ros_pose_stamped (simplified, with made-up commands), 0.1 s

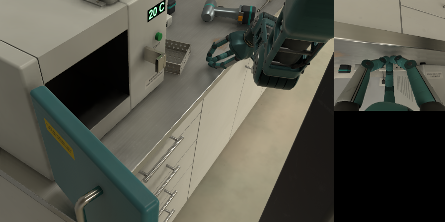R 600 -71 933, 36 61 -70, -57 74 36, 0, tips 0 -7 153, 7 4 153, -7 4 153. Camera -298 310 1592, 71 -19 -68, -21 -98 5
pose: {position: {x: 0.5995, y: -0.0712, z: 0.9333}, orientation: {x: -0.235, y: 0.892, z: 0.272, w: 0.273}}
gripper: {position: 0.0000}
thumb: {thumb_x: 0.0000, thumb_y: -0.0074, thumb_z: 0.1530}
index: {index_x: 0.0067, index_y: 0.0039, index_z: 0.1534}
middle: {middle_x: -0.0067, middle_y: 0.0039, middle_z: 0.1534}

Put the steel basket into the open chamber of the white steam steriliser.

pose: {position: {x: 0.6001, y: -0.0693, z: 0.9362}, orientation: {x: -0.235, y: 0.892, z: 0.272, w: 0.273}}
thumb: {thumb_x: 0.0000, thumb_y: -0.0094, thumb_z: 0.1520}
index: {index_x: 0.0077, index_y: 0.0039, index_z: 0.1514}
middle: {middle_x: -0.0077, middle_y: 0.0039, middle_z: 0.1514}
